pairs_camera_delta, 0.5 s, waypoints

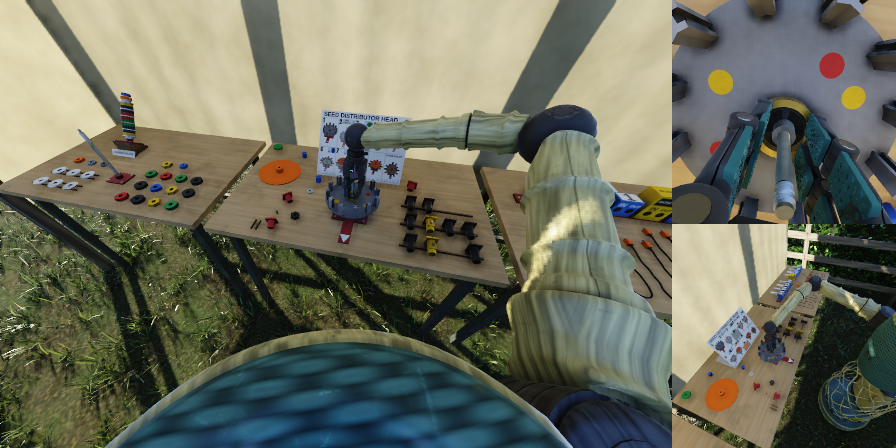R 69 -132 912, -1 67 74, -92 -29 25, 32. Base. Head -7 48. Camera 1493, 0 -67 -74

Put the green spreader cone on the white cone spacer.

position x=+0 y=-8 z=-9 grip=+1 | base forward=+0 left=+0 turn_left=+0.0
